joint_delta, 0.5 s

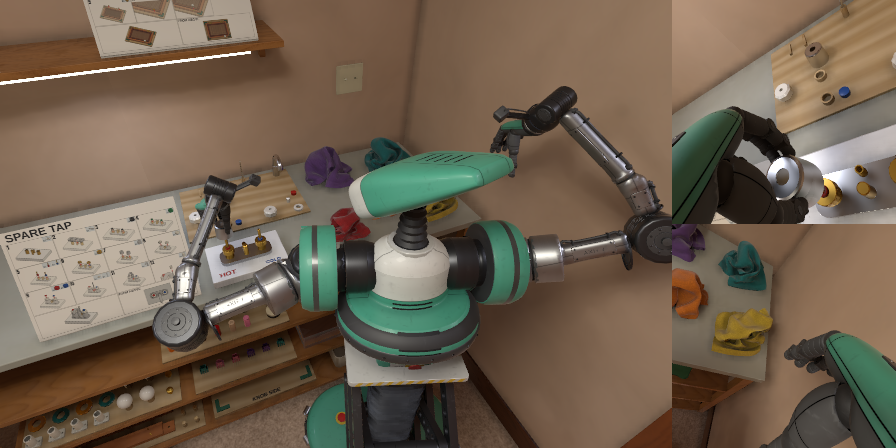R joints 47 117 21 122 124 -92 38, 301 -282 387, 0 0 -100, 100 0 0, 96, tips 15 -12 123, 21 106 124, 4 106 125, -13 107 122, -28 104 102. L joints 114 121 -79 135 74 -87 45, 326 482 172, 0 0 -100, -82 -57 0, 39, tips 15 -19 125, 24 -72 125, 6 -73 125, -10 -42 56, -22 -41 51. Torso joints 210. Base. Camera -545 193 920, 75 -4 -66, -5 -100 0

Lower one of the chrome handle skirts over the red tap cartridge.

Rt500500500 L483510477513473524509485t501481496i499509498m500510497r500499499l501501501 B500500500
